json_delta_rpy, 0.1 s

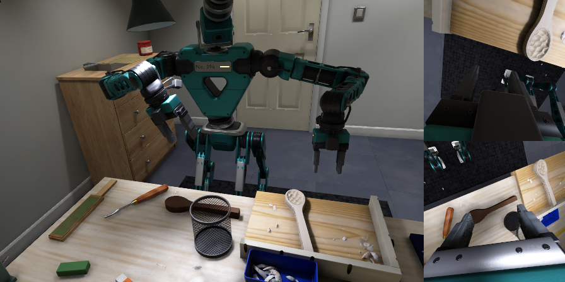R 480 15 243, -13 38 -92, 18 92 35, 82. L 372 441 110, 13 2 -99, 11 -99 0, 58. Camera 1149 351 608, -83 -30 -47, -30 95 -8

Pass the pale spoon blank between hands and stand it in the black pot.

{"right": {"position": {"x": 0.0, "y": 2.0, "z": 0.4}, "rotation": {"roll": 1.0, "pitch": 0.8, "yaw": -0.3}}, "left": {"position": {"x": 10.3, "y": -4.5, "z": -4.1}, "rotation": {"roll": -0.2, "pitch": -0.8, "yaw": 0.3}}}
